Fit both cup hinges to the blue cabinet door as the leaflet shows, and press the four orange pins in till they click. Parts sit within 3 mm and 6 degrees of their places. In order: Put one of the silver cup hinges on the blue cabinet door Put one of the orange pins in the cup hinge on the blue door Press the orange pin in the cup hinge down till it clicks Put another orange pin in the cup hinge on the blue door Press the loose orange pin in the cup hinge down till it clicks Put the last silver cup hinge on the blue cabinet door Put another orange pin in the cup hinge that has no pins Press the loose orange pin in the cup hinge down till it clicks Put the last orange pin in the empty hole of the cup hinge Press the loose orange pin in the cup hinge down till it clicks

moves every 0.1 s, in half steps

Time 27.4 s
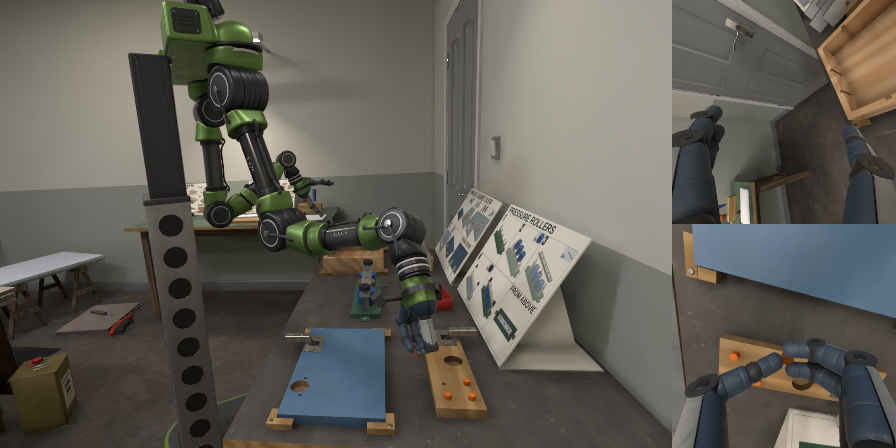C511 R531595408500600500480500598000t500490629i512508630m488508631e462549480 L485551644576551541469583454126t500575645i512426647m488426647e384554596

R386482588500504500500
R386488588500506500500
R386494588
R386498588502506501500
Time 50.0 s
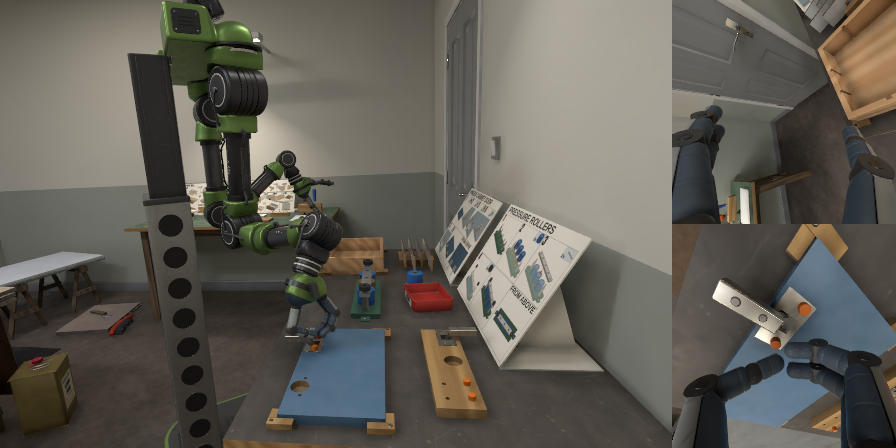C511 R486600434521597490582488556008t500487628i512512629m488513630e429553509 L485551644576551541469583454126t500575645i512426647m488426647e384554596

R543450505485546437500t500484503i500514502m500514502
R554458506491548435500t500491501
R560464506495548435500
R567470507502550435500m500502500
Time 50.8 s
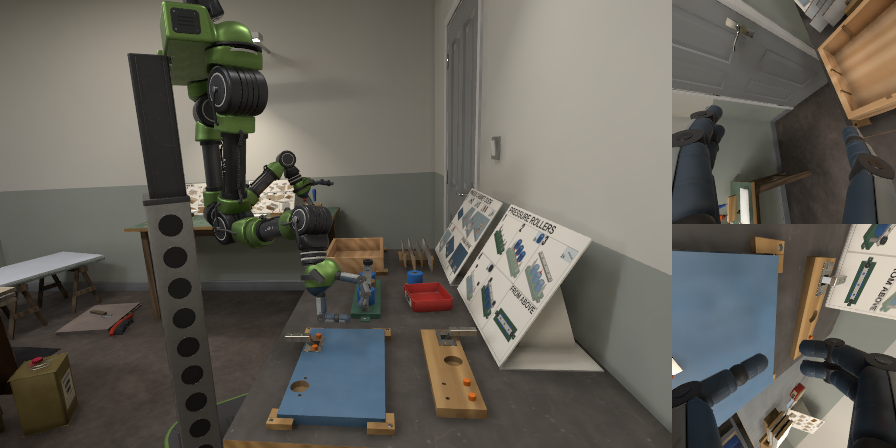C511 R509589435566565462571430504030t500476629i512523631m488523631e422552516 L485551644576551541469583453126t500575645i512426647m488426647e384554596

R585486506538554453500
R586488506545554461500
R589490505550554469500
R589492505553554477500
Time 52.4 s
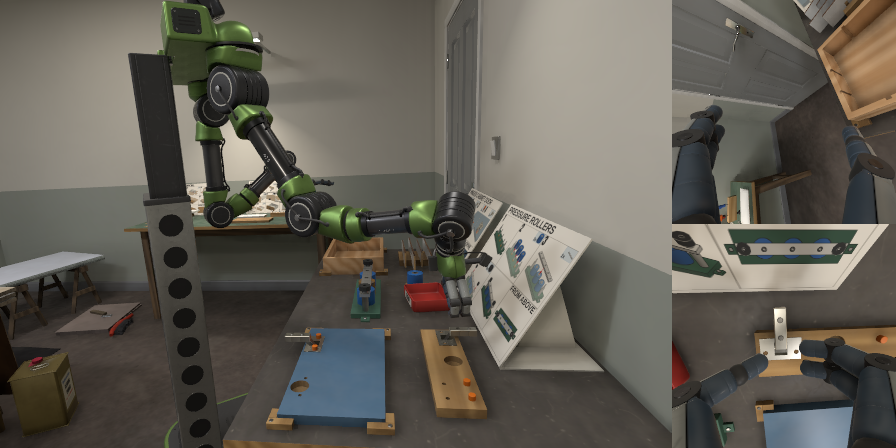C511 R562593438505600495492495400030t500476629i512523631m488523631e483538471 L486551644576551541469583454126t500575645i512426647m488426647e384554596

R510514502516516518500
R501506503
R497500501504502502500
hold
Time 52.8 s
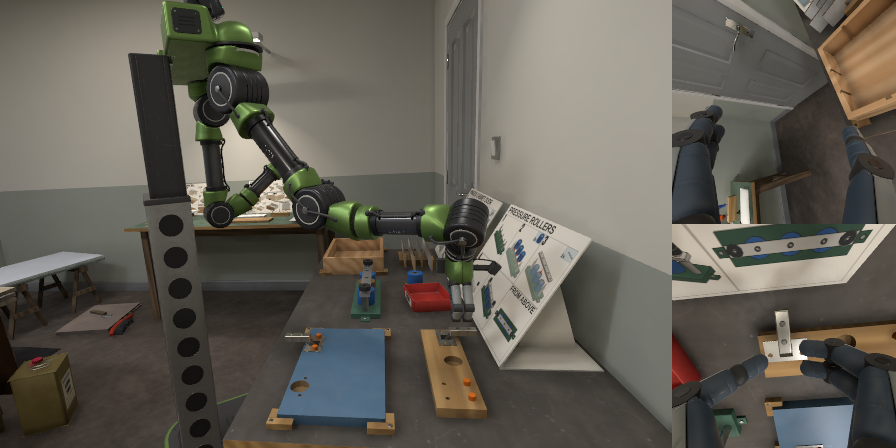C511 R563594438499600500487500401030t500476629i512523631m488523631e488533468 L485551644576551541469583454126t500575645i512426647m488426647e384554596

hold
hold
R498512499
R498528499
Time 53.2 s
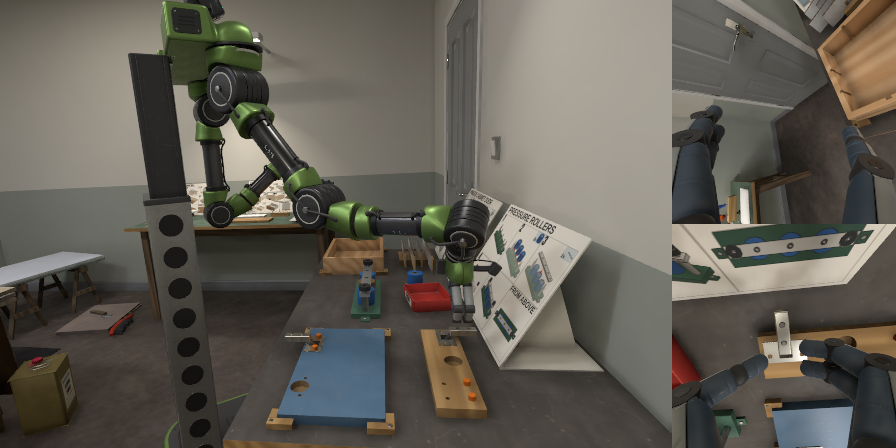C511 R563596438500600500488500401030t500476629i512523631m488523631e488533467 L485551644576551541469583454126t500575645i512426647m488426647e384554596

R498542499
R498546499
R497542501
R497536501t500504500i500496500m500496500
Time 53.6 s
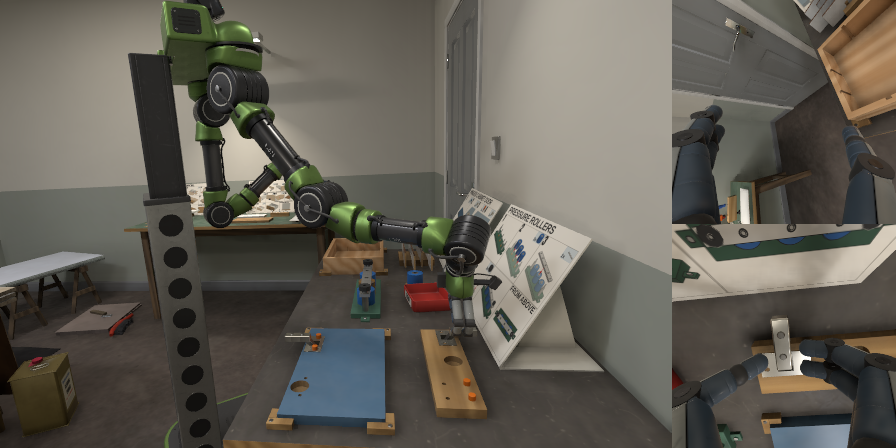C511 R563603438499600500488500401030t500476629i512523631m488523631e489532467 L485551644576551541469583454126t500575645i512426647m488426647e384554596

R497524501t500505500i500495500m500495500
R497516501t500505500i500495500m500495500
Rt500505500i500495500m500495500
Rt500505500i500495500m500495500
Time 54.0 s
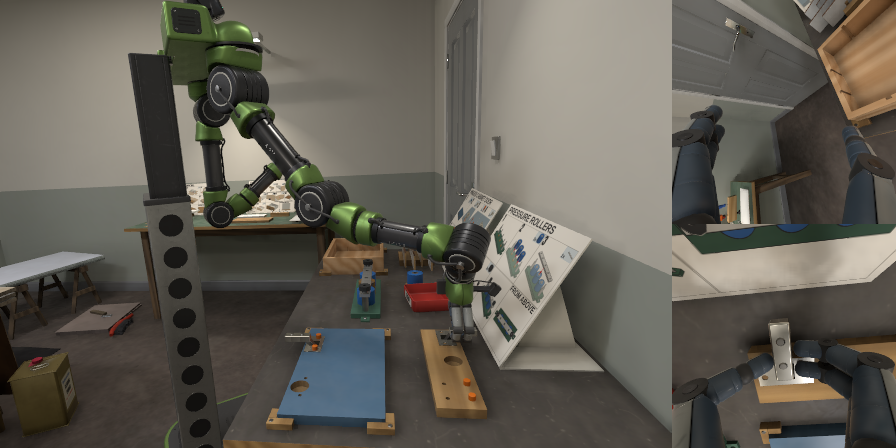C511 R563606438500600500488500401018t500482629i512517631m488517631e490531466 L485551644576551541469583454126t500575645i512426647m488426647e384554596

Rt500505500i500495500m500495500
Rt500502500i500495500m500495500
Rt500503498i500497498m500498498
Rt500510493i500493495m500493495
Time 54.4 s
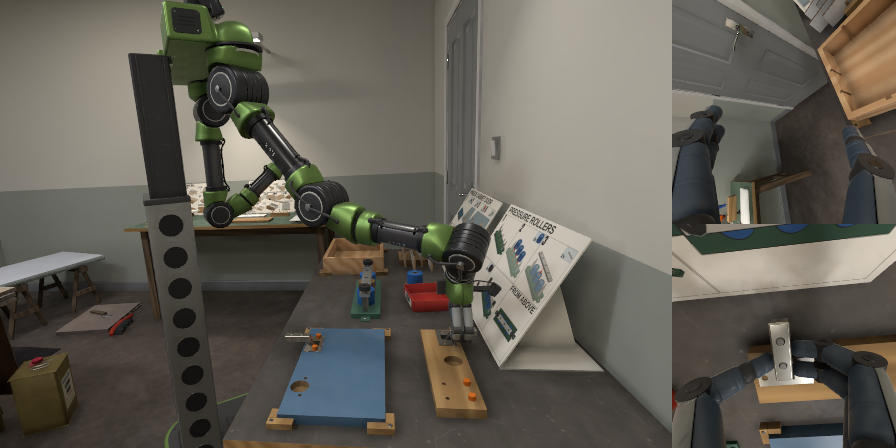C511 R563606438500600500488500401013t500484630i512514631m488514631e490531466 L485551644576551541469583454126t500575645i512426647m488426647e384554596

Rt500517488i500488493m500488493
Rt500517488i500487493m500487493
R497492501i500487493
R497484501
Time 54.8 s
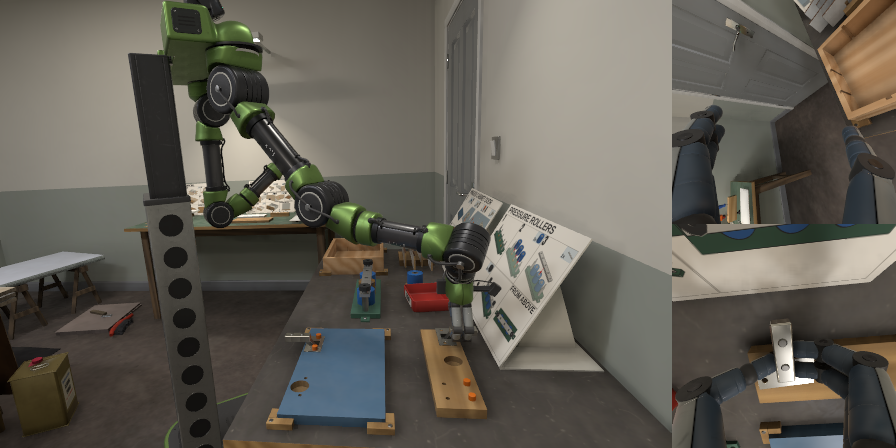C511 R563606438500600500488500401011t500486627i512514630m488514630e490531466 L485551644576551541469583454126t500575645i512426647m488426647e384554596

R497474501t500515491m500486493
R497470501i500486493
R494466499496496494500
R484462497488486482500
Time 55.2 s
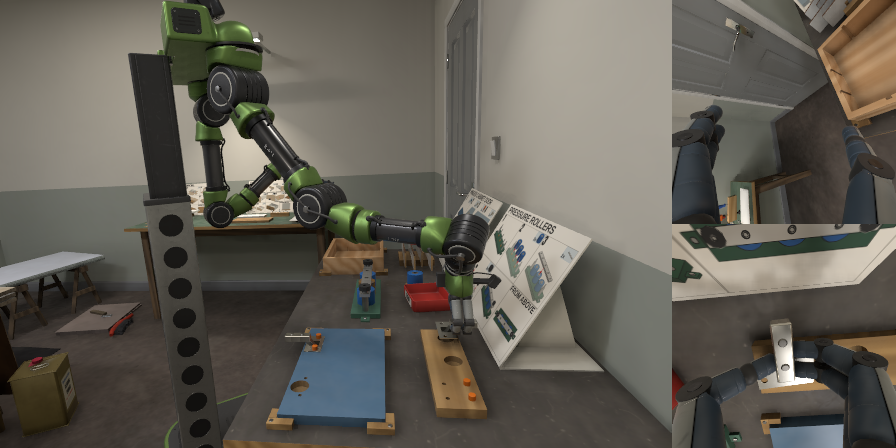C511 R563601438501600499489499401011t500486627i512514630m488514630e489533467 L485551644576551541469583454126t500575645i512426647m488426647e384554596

R466462492480474470500
R445462485472462460500
R430468481464454456500
R421472477461448455500
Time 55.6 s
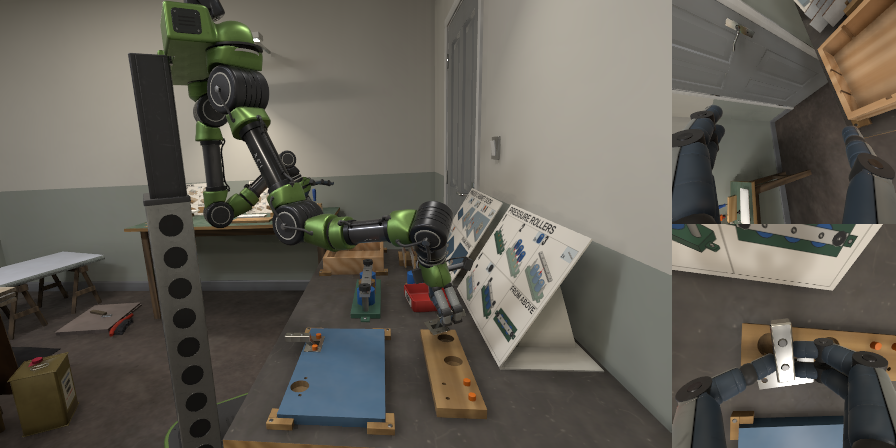C511 R555596435526596486509483402011t500486627i512514630m488514630e474543475 L485551644576551541469583454126t500575645i512426647m488426647e384554596

R417480475457444458500
R415484475456442461500
R416488473456442466500
R416490473454440470500
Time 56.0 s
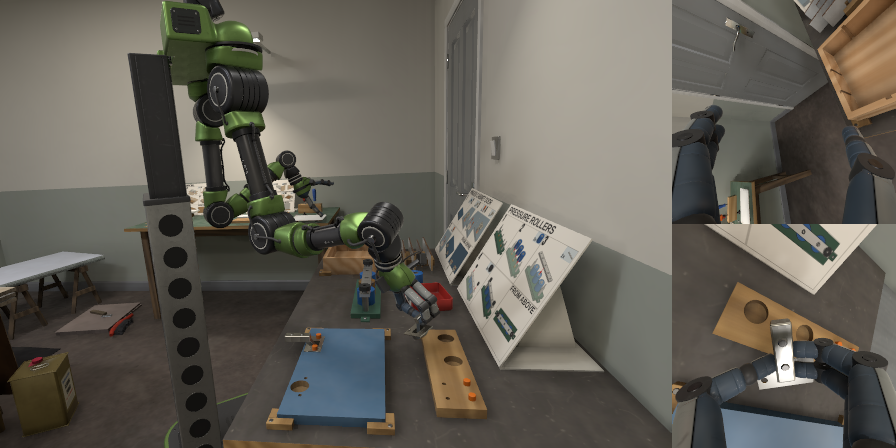C511 R542593430553582476532455417011t500486627i512514630m488514630e456551484 L485551644576551541469583454126t500575645i512426647m488426647e384554596

R418492474452438475500
R418494474452436480500
R419494472452436484500
R419496470453434488500
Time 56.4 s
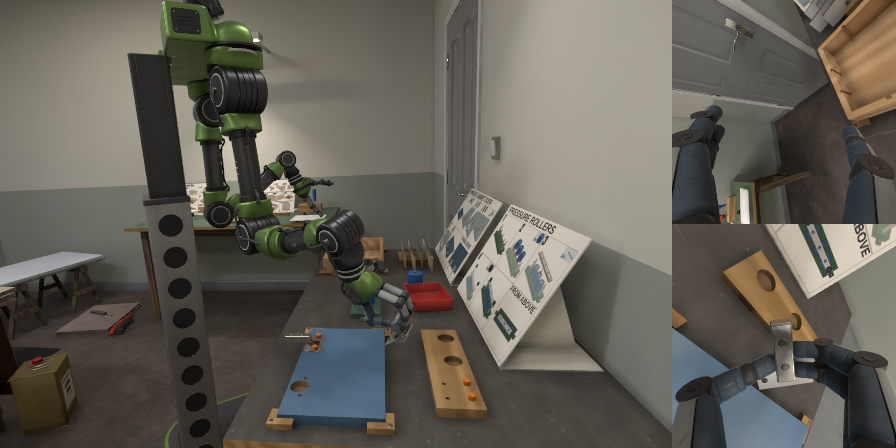C511 R528591425571568479551431448011t500486627i512514630m488514630e445554493 L485551644576551541469583454126t500575645i512426647m488426647e384554596

R419496470451434492500
R419498470451432497500
R419498470452432501500
R419498470454432506500
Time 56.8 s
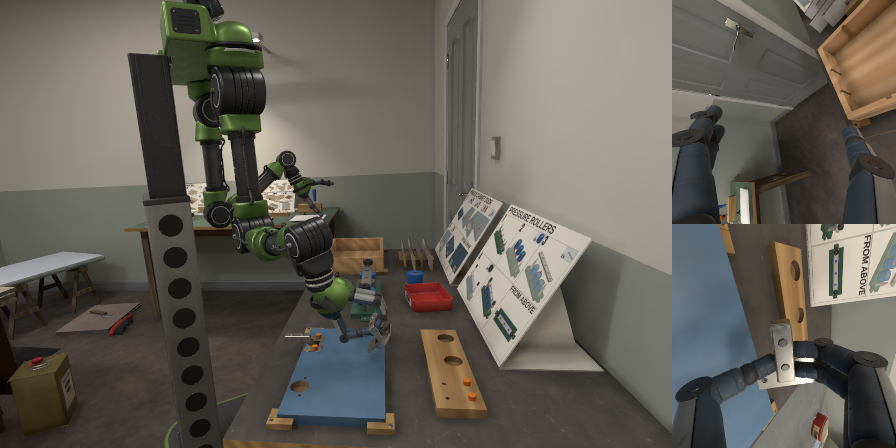C511 R515591420578562491561421492011t500486627i512514630m488514630e440554497 L485551644576551541469583454126t500575645i512426647m488426647e384554596

R421500471454432511500
R422500469454434515500t500514492i500486492m500486492
R424502470456434521500
R424502470457434525500
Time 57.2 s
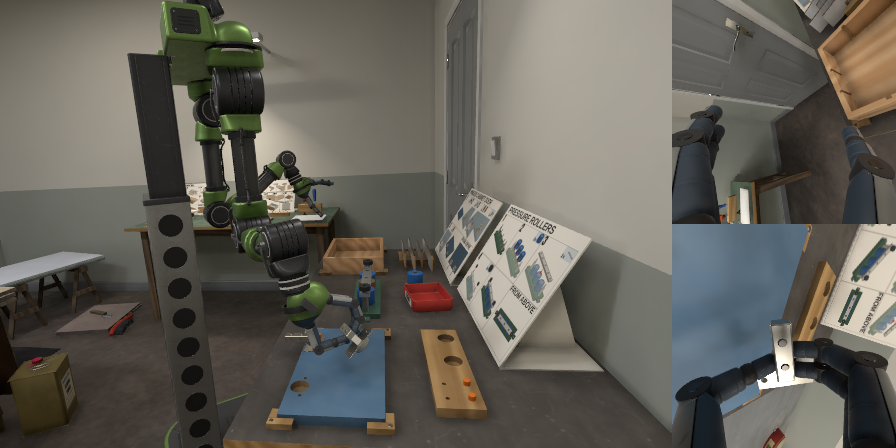C511 R502592415573568504562430536011t500486627i512514630m488514630e439554498 L485551644576551541469583454126t500575645i512426647m488426647e384554596

R426502470460434528500
R426502470461434531500
R427504471463436536500
R427506471465438542500
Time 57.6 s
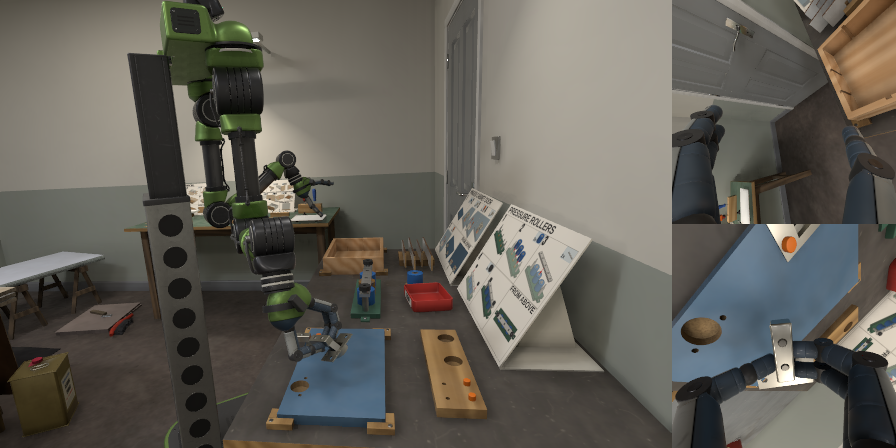C511 R490593410556582513552454572011t500486627i512514630m488514630e440554496 L485551644576551541469583454126t500575645i512426647m488426647e384554596

R429508474468440545500
R431510473469440548500
R435516474472442549500
R439520476474444550500
